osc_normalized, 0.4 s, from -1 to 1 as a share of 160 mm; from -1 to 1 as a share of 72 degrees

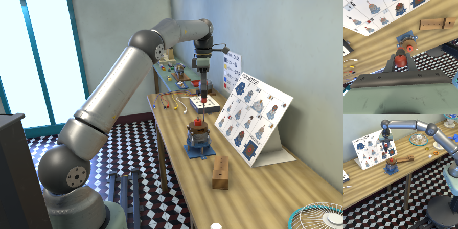R 656 -241 277, 0 0 -100, -100 -9 0, 29. Base. Camera -439 -409 610, 89 25 -38, 25 -97 -7

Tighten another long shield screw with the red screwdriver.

[-0.012, 0.014, 0.000, 0.001, -0.001, -0.601, 0.62, 0.000, 0.000, 0.000]
